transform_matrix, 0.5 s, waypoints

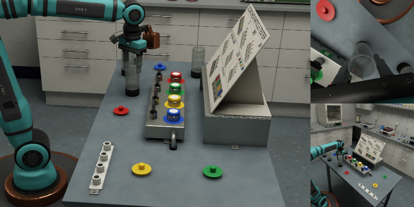R 331 318 116, 0 0 -100, -99 10 0, 57. Base. Camera 1331 -956 753, -51 74 -44, 81 58 2
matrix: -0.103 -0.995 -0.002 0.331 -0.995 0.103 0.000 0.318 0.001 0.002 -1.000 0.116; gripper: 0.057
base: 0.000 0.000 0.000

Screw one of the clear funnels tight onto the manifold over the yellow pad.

matrix: -0.102 -0.995 -0.003 0.358 -0.995 0.102 0.000 0.309 0.000 0.003 -1.000 0.201; gripper: 0.047
